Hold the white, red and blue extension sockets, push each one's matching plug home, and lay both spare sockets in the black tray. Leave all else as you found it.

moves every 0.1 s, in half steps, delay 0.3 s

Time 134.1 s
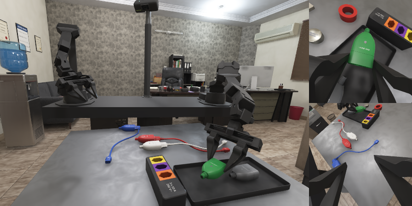C512 R431531394564574478468500405056 L542561333450574455430495571043

L486520502496502500500
L486508500
L488498497
L488492497494500501519
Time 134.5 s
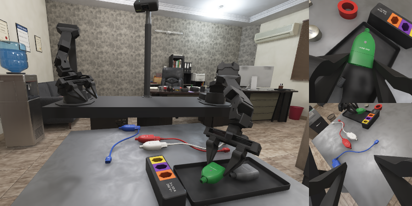C512 R431531394564574478468500405056 L542566333450574455429496571043

hold
hold
hold
hold
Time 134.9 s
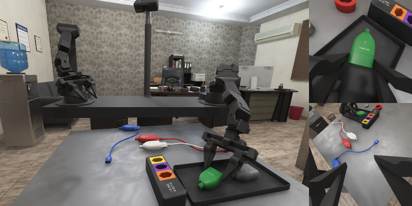C512 R431531394564574478468500405056 L541570334451574454430497571060

hold
L489442493
L491408491492502503500
L497374494489502505500
L508344497485504504500
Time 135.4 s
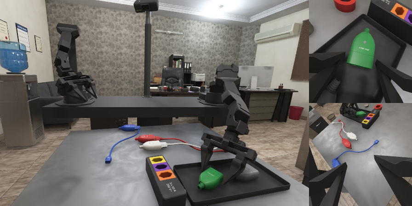C512 R431531394564574478468500405056 L541570334451574454429497571062

L524340521485508504500
L539356548490510501500
L550380578496510502500
L550400598500510500500
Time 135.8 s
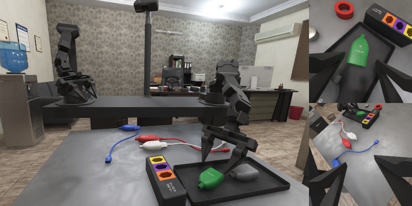C512 R431531394564574478468500405056 L541561336450574455431497572062

L544416611502510500500
L542422617500510500500
L539426619500510500500
L541428619498508502500
